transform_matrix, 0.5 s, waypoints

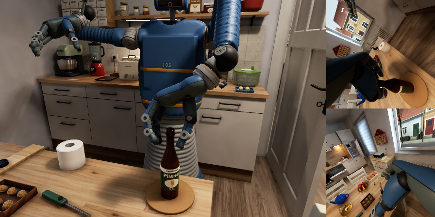R 602 -419 1265, 64 38 -67, 51 -86 0, 154, tips 26 -17 196, 37 167 199, 7 168 200, -22 168 194. L 830 193 979, 44 -4 -90, 6 100 -2, 52, tips 27 -34 198, 37 -113 200, 7 -113 200, -22 -113 194. Camera 1414 345 1293, -91 -27 -32, -28 96 0
right matrix: 0.579 0.506 0.640 0.602 0.338 -0.863 0.376 -0.419 0.742 -0.002 -0.670 1.265; gripper: 0.154; thumb: 0.026 -0.017 0.196; index: 0.037 0.167 0.199; middle: 0.007 0.168 0.200; ring: -0.022 0.168 0.194
left matrix: -0.895 0.057 0.443 0.830 0.043 0.998 -0.041 0.193 -0.445 -0.018 -0.895 0.979; gripper: 0.052; thumb: 0.027 -0.034 0.198; index: 0.037 -0.113 0.200; middle: 0.007 -0.113 0.200; ring: -0.022 -0.113 0.194

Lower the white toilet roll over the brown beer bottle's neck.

right matrix: 0.578 0.506 0.640 0.602 0.339 -0.863 0.376 -0.419 0.742 0.000 -0.670 1.266
left matrix: -0.895 0.056 0.443 0.822 0.042 0.998 -0.041 0.194 -0.445 -0.018 -0.895 1.038; gripper: 0.084; thumb: 0.027 -0.020 0.198; index: 0.037 -0.130 0.200; middle: 0.007 -0.130 0.200; ring: -0.022 -0.131 0.194
